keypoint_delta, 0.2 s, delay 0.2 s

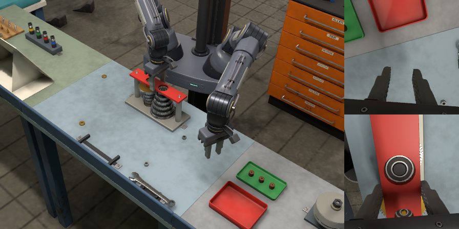R -25 1095 1373, 0 100 0, -65 0 -76, 56. L 176 1074 976, 0 100 0, -88 0 -48, 33. Base. Camera 1246, 2 68 74, 100 -3 0

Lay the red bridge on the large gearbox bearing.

R497501501494499492508499507 L500501500 B500500500
